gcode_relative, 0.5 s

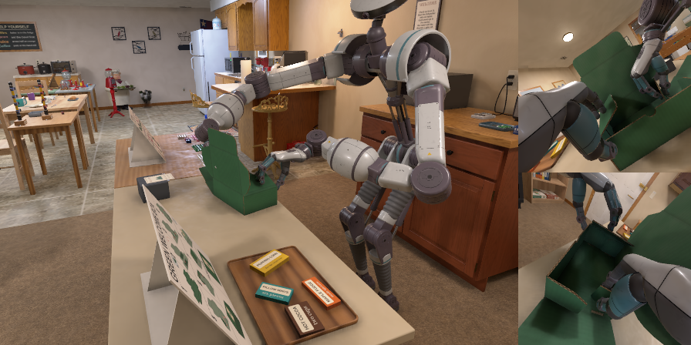R 775 -77 38, 1 0 -100, -8 100 0, 0, tips 25 47 153, 31 66 154, 6 59 150. L 639 88 96, 52 8 -85, -84 -12 -53, 68, tips 21 -14 153, 29 -105 155, 6 -99 154. Base. Camera 1126 1207 586, -35 -87 -35, -93 38 -2

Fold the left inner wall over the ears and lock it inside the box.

T1 G91 G1 X0.1 Y1.0 Z-0.2 A0.1 B-0.5 C0.4 S0.0
T2 G91 G1 X-1.2 Y-7.9 Z-10.6 A-0.4 B5.4 C-17.6 S58.2
T2 M100 (thumb) -0.4 -0.2 0.1
T2 M100 (index) 0.4 1.5 0.0
